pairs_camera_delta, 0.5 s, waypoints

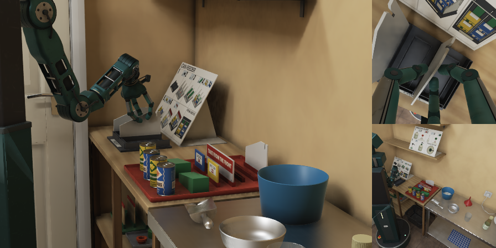R -164 -26 2344, 29 88 38, 35 27 -89, 20, tips 0 -21 152, 15 9 152, -14 8 152. Base. Camera 587, 1 -98 -22

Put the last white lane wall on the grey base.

position x=+13 y=-46 z=-25 rotation rx=-0.3 ry=+0.1 rz=+0.1 grip=+11 thumb thumb_x=+0 thumb_y=-2 thumb_z=+1 index index_x=+6 index_y=+3 index_z=+0 middle middle_x=-6 middle_y=+4 middle_z=+0 | base forward=+0 left=+0 turn_left=+0.0
